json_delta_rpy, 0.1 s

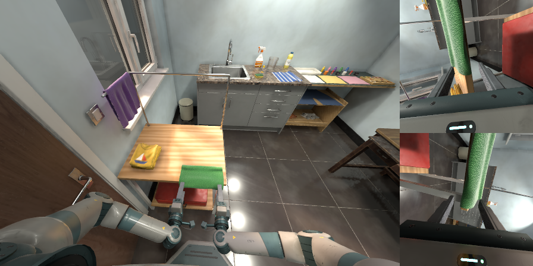R 462 -88 803, 95 0 -31, 31 0 95, 70. L 462 137 803, 95 0 -31, -31 1 -95, 69. Base. Head 4 45. Camera 135 6 1629, 70 5 -71, 7 -100 0

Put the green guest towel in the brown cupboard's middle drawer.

{"right": {"position": {"x": 5.8, "y": 0.3, "z": -0.7}}, "left": {"position": {"x": 5.1, "y": 0.0, "z": -1.0}}}
